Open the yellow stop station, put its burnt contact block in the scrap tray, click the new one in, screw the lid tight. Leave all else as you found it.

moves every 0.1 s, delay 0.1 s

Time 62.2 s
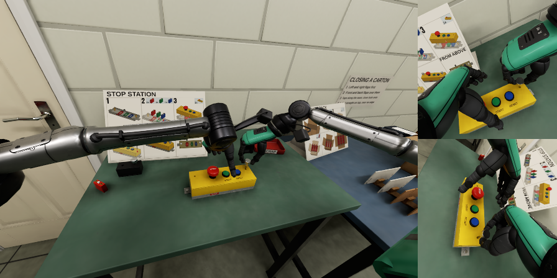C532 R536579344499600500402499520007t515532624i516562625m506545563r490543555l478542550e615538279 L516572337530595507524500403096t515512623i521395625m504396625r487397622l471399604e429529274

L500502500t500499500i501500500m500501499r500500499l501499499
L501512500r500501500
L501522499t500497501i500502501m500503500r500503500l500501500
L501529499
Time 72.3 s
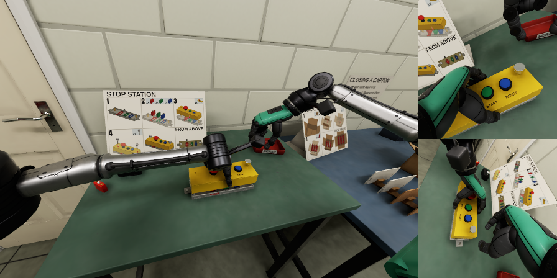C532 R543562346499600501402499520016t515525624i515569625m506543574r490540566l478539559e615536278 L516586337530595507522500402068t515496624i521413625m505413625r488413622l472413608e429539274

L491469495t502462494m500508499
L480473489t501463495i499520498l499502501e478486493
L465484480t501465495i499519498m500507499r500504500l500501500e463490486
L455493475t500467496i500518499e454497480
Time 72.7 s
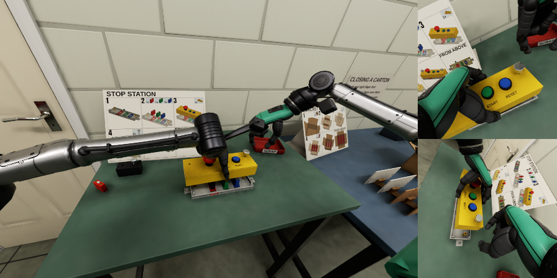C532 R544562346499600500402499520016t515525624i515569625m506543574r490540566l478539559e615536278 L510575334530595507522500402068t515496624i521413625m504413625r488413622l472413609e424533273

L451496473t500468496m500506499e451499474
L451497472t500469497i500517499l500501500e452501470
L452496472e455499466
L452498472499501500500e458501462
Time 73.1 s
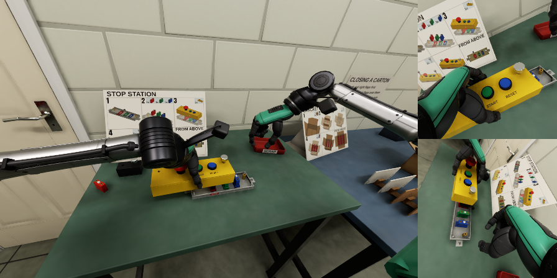C532 R544562346499600500402499520016t515525624i515569625m506543574r490540566l478539559e615536278 L490573322530595508522501402069t515496624i521413625m504412625r488413622l472413608e404533262

L452497473t500467496i500518499l500502501e458502456
L451497473e462504452
L451497472t501465495i500519498m500507499e467502448
L452498472l500501500e471502444
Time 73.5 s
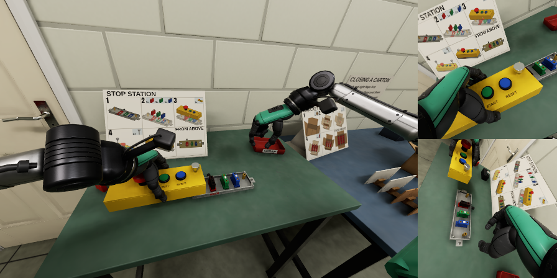C532 R544562346499600500402499520016t515525624i515569625m506543574r490540566l478539559e615536278 L469572311531595507521501402069t515496624i521413625m504412625r488413622l472413609e387534244

L452497473e476502440
L452497473t500467496i500519499e481503436
L452497473t500469496i500518499e486503432
L452498473t500470497i500517499m500506499e493503432
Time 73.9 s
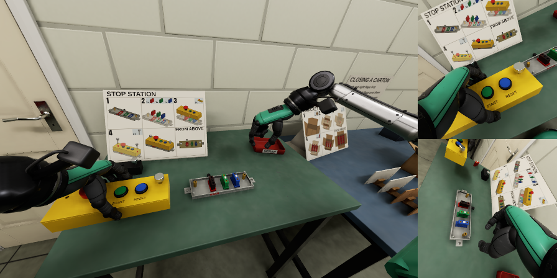C532 R544562346499600500402499520016t515525624i515569625m506543574r490540566l478539559e615536278 L448572299530595507521501402068t516496624i521412625m504412625r488413622l472413608e376535218

L452497473t500471497r500503500e501504434
L453497473
L453497473
R495501497502498500500 L457497476
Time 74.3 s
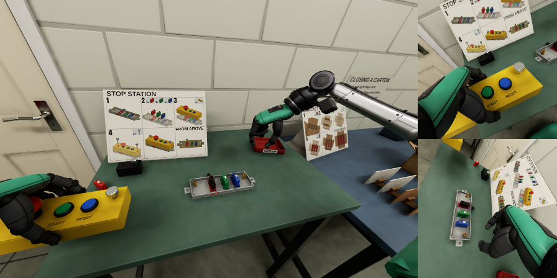C532 R544562346499600500402499520016t515525624i515569625m506543574r490540566l478539559e615536278 L428571287530595507521500402069t516496624i521412625m504412625r487413622l472413608e376536189

R484504493506495500500 L463497480
R473507489509493500500 L475497487
R465509486512491500500 L489498494
R462510484514489500500 L498499499
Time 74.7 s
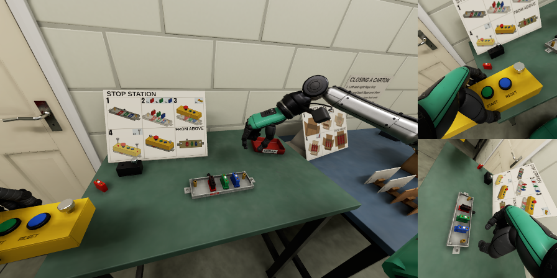C532 R535564342499599510401498512016t515525624i515569625m506543574r490540566l478539559e615536278 L414570280530595507521500402069t516496624i521412625m504412625r487413622l472413608e382536172

R461511484514489500500
R463512485514489501500
R467512486513489501500 L500499500
R470515487513489500500t500501500i500498500
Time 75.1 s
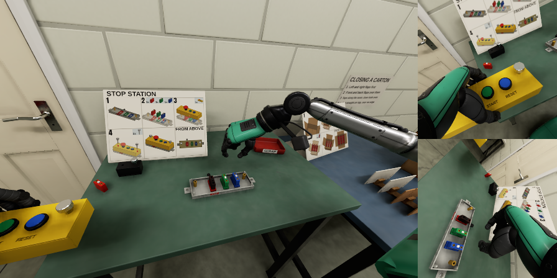C532 R519569336495595530400497495016t515525624i515569625m506543574r490540566l478539559e614537280 L414570280530595506521500402069t516496624i521412625m504412625r487413622l472413608e382536171

R472522489513490500500t501509498i502491498m500500499r500500498l501500499
R476524492512491501500t500500501i500499500m500501500r499500500l501500500
R482521494510492501500t500507499i501493499m500500499r500500499l500500499
R490514496507494500500t499497501i499504501m500500501r500500501l500500501
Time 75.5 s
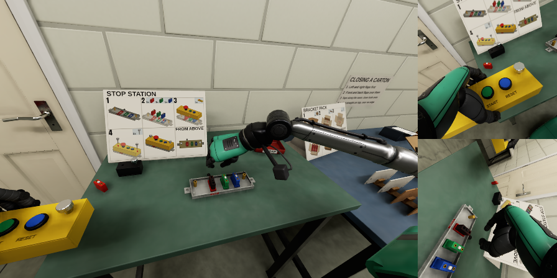C532 R507577333490588546402499480011t516529624i516565624m507543573r490540565l479539559e612540284 L414570280530595506521500402069t516496624i521412625m504412625r487413622l472413608e382536171

R496506498
Rt500496501i499504501
hold
hold
hold
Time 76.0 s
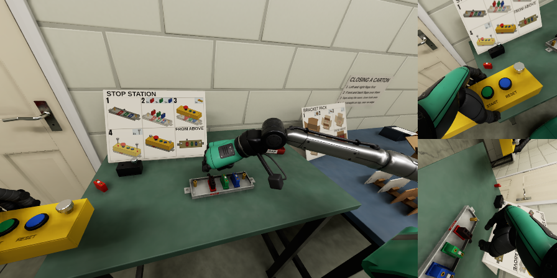C532 R505580332488586549403500476014t515526624i515567625m507543574r490540566l479539560e611541284 L414570280530595506521500402069t516496624i521412625m504412625r487413622l472413608e382536171

R501511500
R501523500
R501528501
R501526501500501500500
R501522500
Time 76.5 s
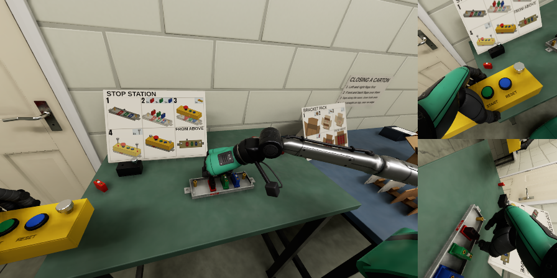C532 R506588333488586549403500477014t515526624i515567625m507543574r490540566l479539560e611542284 L414570280530595506521500402069t516496624i521412625m504412625r487413622l472413608e382536171

R500516499
R500508499
hold
hold
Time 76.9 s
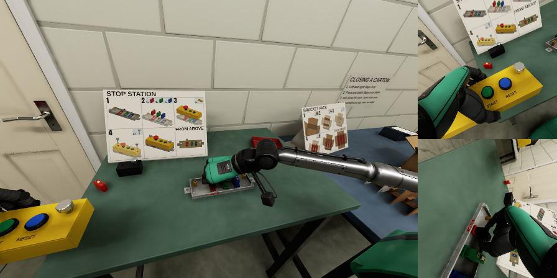C532 R506595332488586549403500477014t515526624i515567625m507543574r490540566l479539560e611544284 L414570280530595506521500402069t516496624i521412625m504412625r487413622l472413608e382536171

Rt500504500i500497500
Rt500506500i500495500
Rt500506500i500495500 Lt499470497m500506500
Rt500505500i501494500
Rt500505500i501494500
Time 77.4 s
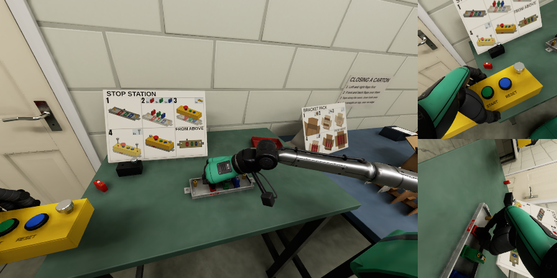C532 R506595332488586549403500477007t515531625i515563626m507543574r490540566l479539560e611544284 L414570280530595506521500402069t515496624i521412625m504412625r487413622l472413608e382536171

Rt500504500i501494500
Rt500505500i500499500 Lt500468496i500518499
Rt500508497i501490497l500500499
Rt502523490i504475489m500500497r500500497l500500498
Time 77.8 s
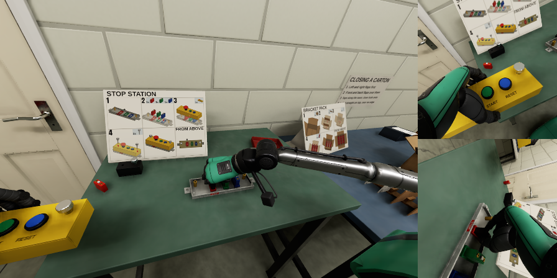C532 R506595332488586549403500477002t515535625i516560626m507543574r490540566l479539560e611544284 L414570280530595506521500402069t515496624i521412625m504412626r487413622l472412608e382536171

Rt505536481i508463479l501500497
Rt505538479i508461476m500500497r500500497
R501497499i507460475m500500497r500500497l501501497
R501494500t505538479i508461476m500500497r500500497
R500493500m500500497l500500498
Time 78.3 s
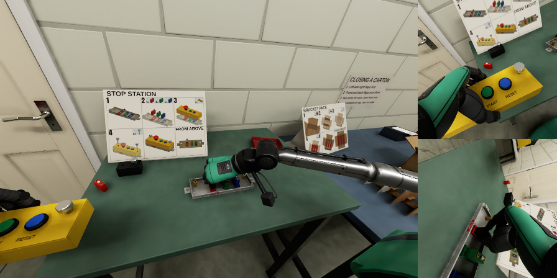C532 R506595332488586549403500477000t515537624i516559626m507543571r490540562l479539556e611544284 L414570280530595506521500402069t515496624i521412625m504412626r487413622l472412608e382536171

R500493500m500500497r500500497l500500498 Lt500469497l499501500
hold
R501498500t506537479m500500497r500501497l500501498
hold
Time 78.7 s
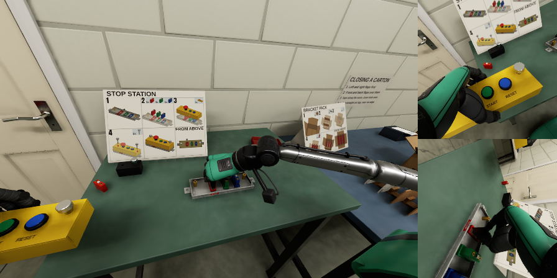C532 R506592332488586549403500477000t515537624i516559626m507544567r490540559l479540554e611543284 L414570280530595506521500402069t515496624i521412625m504412626r487413622l472413608e382536171

R500499500m500500497l500501498 Lt500467496i499519499m500507499r501504499
R500497500m500501498r500501499 Lt501464495i499520498m500508499
R500487500 Lt501461494i499522498m500509499r501505500l500501500
R501475501 Lt501462494r500506500
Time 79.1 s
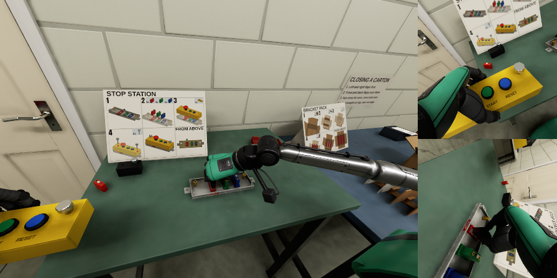C532 R506592333488586549403500477000t515537624i516559626m507544564r490541557l478541552e611543284 L414570280530595506521500402068t515496624i521412625m504412625r488413621l471413608e382536171

R509467507500502500500m500501499r499501499l500501499 Lt501463494i500521498
R518465516499505500500 Lm501508499r500505500
R528477526499509500500 Lt501465495
R536491533500512500500 Lt500467496i500520499
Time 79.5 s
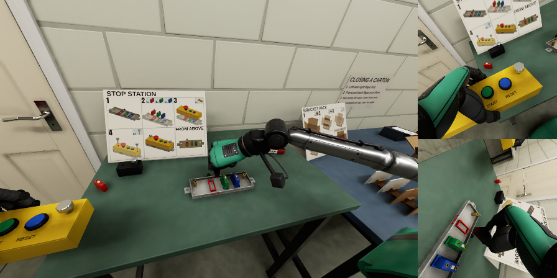C532 R510579336490587549402500481000t515537624i516559626m507545563r490542556l478542551e613540282 L414570280530595506521500402068t515495624i521412625m504412625r487413622l472413608e382536171

R540498536500512500500 Lt500469496i500519499m500507499l500500501
R540499537500512500500 Li500518499r500504500
R540499537500513500500 Lt500469497
R540499536501513500500
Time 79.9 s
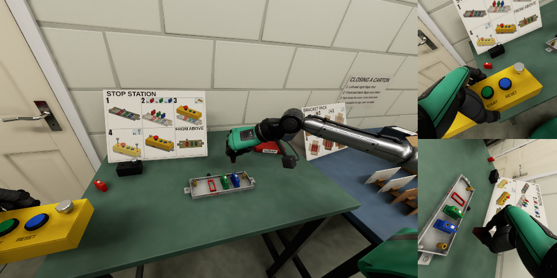C532 R526577351499587549400499498000t515537624i516559626m507545563r490542556l478542551e616538278 L414570280530595506521500402068t515495624i521412625m504412625r487413622l472411608e382536171

R540499536501513500500 Ll501500500
R539500536500513500500 Lt501467496i500519499
R539500537500512500500 Lt501462494i500521498m500508499r501505500
R539499537500512499500 Lt501461494i500522498m500509499
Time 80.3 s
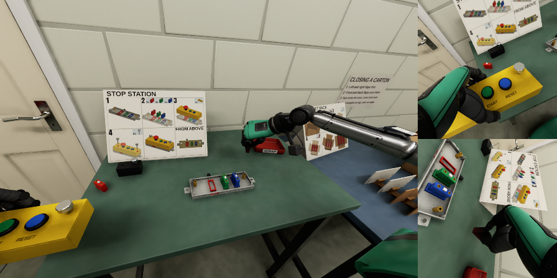C532 R543577367508587549402499517000t515537624i516559626m507545563r490542556l478542551e616538277 L414570280530595506521500402069t515496625i521412625m504412625r487413622l472410608e382536171

R540499537501513499500
R539499536501513500500
R540499536501513500500t507537480r500501500e494502512
R539500536500512499500e491499515
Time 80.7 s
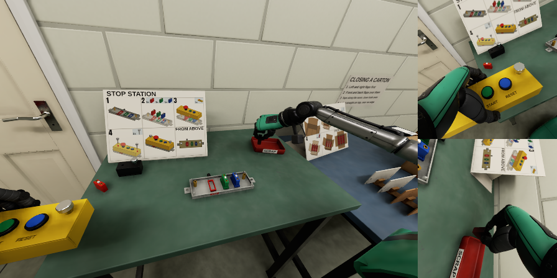C532 R561577383517587546406499535000t515537624i516559626m507545563r490542556l478542551e614539280 L414570280530595506521500402068t515495625i521412625m504412625r488413622l472410608e382536171

R537503535500512499500e489502515
R532510531501511499500 Le499503500
R519517519
R507518507501502500500
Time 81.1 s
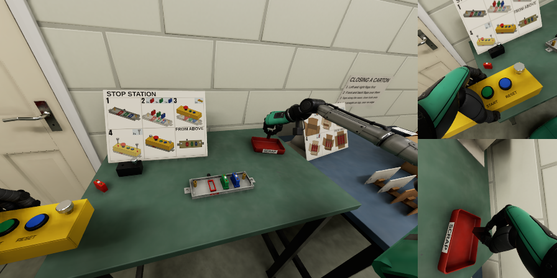C532 R577579398525587542414500551000t515537624i516559626m507545563r490543556l478542551e609540287 L414570280530595506521500402068t515495625i521412625m504412625r488413622l472410608e382537171

R501512500
R500504499
Lt502461493l499501501
hold
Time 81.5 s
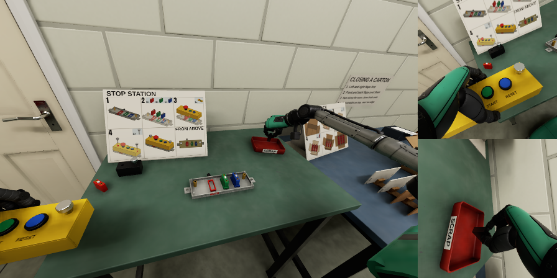C532 R579584400525587542415499553000t515537624i516559626m507545563r490543556l478542551e609542288 L414570280530595506521500402068t515495625i521412625m504412625r488413622l472410608e382537171

hold
Lt501463494m500508499r500505500l500501500
R500503500 Lt500467496i499520499r500504500
R500510500 Lt499469497i499518499m500507500l501500500
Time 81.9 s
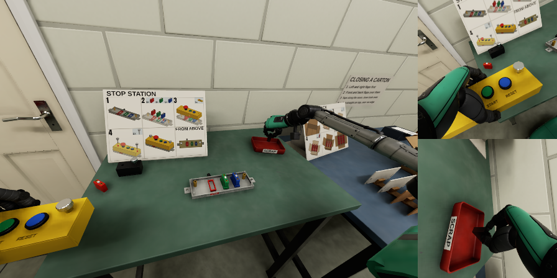C532 R578584400526587542415499552000t515537624i516559626m507545563r490543556l478542551e609542288 L414570280530595506521500402068t516495625i521412625m504412625r488413622l471409608e382537171

R500516501 Lt499471497m500506500l501501500
R501519501 Li500518499
R501518501 Lt500467496i500519499m501507499
R501516500 Lt501464495i500521498m501508499
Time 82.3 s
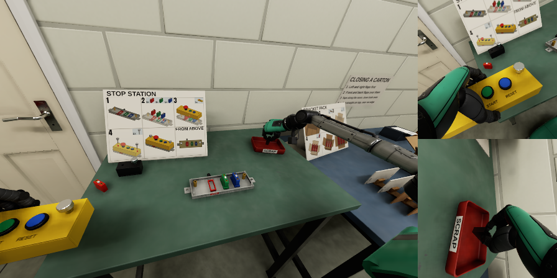C532 R578590400525587542415499552000t515537624i516559626m507545563r490543556l478542551e608543288 L414570280530595506521500402069t515495625i521412625m504412626r487413622l472409608e382537171

R500510500t503520492i504478491 Lt501462494i500522498m500509499l500502501
Rt499500500i500499500 Lm500509499
R500500500t500499500i499501500 Lt501463494
Rt500499500i499502500 Li500521498l500501500
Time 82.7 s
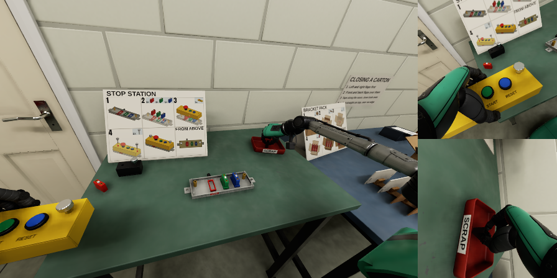C532 R579595400526587542415499552001t515536624i517560626m507545563r490543556l478542551e608544288 L414570280530595506521500402068t516495625i521412625m504412626r487413622l472409608e382537171

Rt501499499i500502499 Lt500464495m500508499
Rt501498499i500502499 Lt500466495i500520498
Rt500491500i499508499m500498503r500498503l500499503
Rt500490501m500499503r500497504 Lt500468496i500519499m500507499
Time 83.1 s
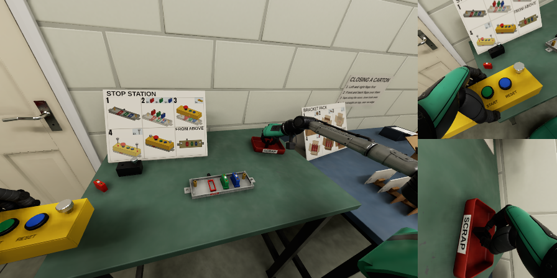C532 R579595400526587542415499552005t515534624i516563625m507545563r490543556l478542551e608544288 L414570280530595506521500402068t515495625i521412625m504412626r487413622l472410608e382537171

Rt499493501i499505500m500499507r500498507l501498506
Rt500497500i500501500m500499507l501499503 Lt500469496i500518499
Ri500499500m499499507r500500504
Rm499500505l500500502
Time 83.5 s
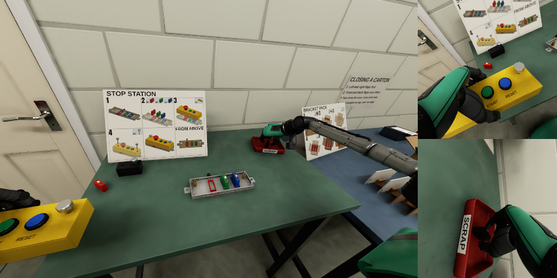C532 R579595400525587542415499552016t515525624i515569625m507543569r490540562l478540556e608544288 L414570280530595506521500402068t515495625i521412625m504412626r487413622l472410608e382537171

Rm500500502r500500502
Rm500501501r500500502
Rl500500502
R500493500
R500481500m500500501
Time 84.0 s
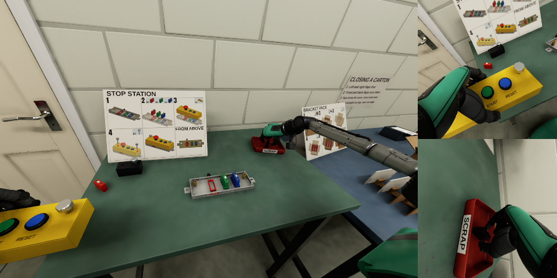C532 R579595400525587542415499552016t515525624i515569625m506543574r490540566l478540558e608544288 L414570280530595506521500402068t515495625i521412625m504412626r487413622l472410608e382537171

R499469498l501500501
R497461496
R488463489500497500500
R476473478500491500500
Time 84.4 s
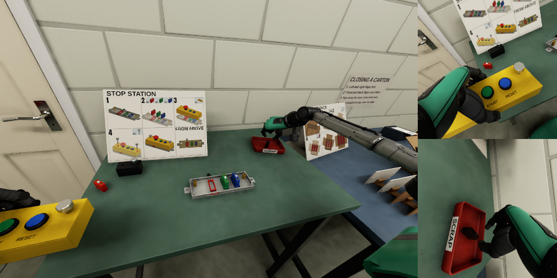C532 R578583400525587543415499552016t515525624i515569625m506543574r490540566l479540559e609542288 L414570280530595506521500402068t515495625i521412625m504412626r487413622l472410608e382537171

R466485469500486499500
R462493465500484500500
R460498464499484500500
R459499464499484500500
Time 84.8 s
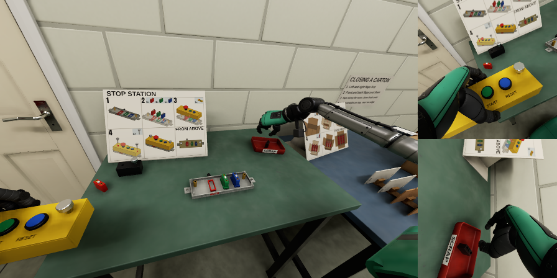C532 R565575388518586547407500537016t515525624i515569625m506543574r490540566l479540560e613539283 L414570280530595506521500402068t515495625i521412625m504412626r487413622l472410608e382537171

R459499464499484500500
R459499463499484501500
R459499463499484501500
R459498464499484500500
